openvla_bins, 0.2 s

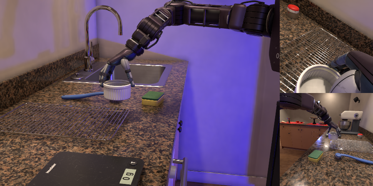R -73 -29 987, -2 100 2, -100 -2 7, 81, tips 12 -10 103, 17 88 105, 3 87 106, -10 83 103, -23 80 90. Camera 376, 1 -96 -28

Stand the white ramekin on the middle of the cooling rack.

92 129 122 127 144 133 222 128 128 128 128 128 128 128 128 128 128 128 128 128 128 128
